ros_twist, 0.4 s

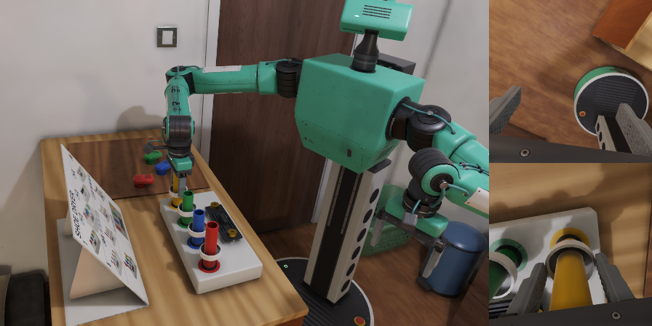R 537 -270 124, -1 -1 -100, -33 -95 1, 57. L 454 397 280, 0 0 -100, 0 -100 0, 110. Base. Camera 1187 579 833, -65 -58 -49, -71 70 11

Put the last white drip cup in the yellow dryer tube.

right_twist: {linear: {x: 0.001, y: 0.001, z: -0.007}, angular: {x: 0.00, y: 0.00, z: 0.00}}
right_gripper: {position: 0.051}
left_twist: {linear: {x: 0.000, y: 0.000, z: 0.000}, angular: {x: 0.00, y: 0.00, z: 0.00}}
left_gripper: {position: 0.110}
cmd_vel: {linear: {x: 0.000, y: 0.000}, angular: {z: 0.000}}
